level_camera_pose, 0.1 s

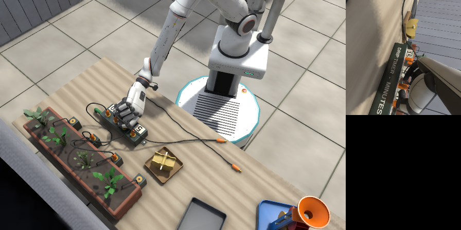R -246 1021 649, -84 46 -31, 31 -7 -95, 18, tips 23 40 155, 24 95 157, 9 63 97, -14 59 85, -31 57 77. Base. Camera 1086, 1 83 55, 100 -1 0
R439755412416546469531493405018t500500500i500500500m500500500r500500500l500500500 B500500500

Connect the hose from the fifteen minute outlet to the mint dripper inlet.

R441751413416546469531493405017t501500499m499499508r500500505l500500504
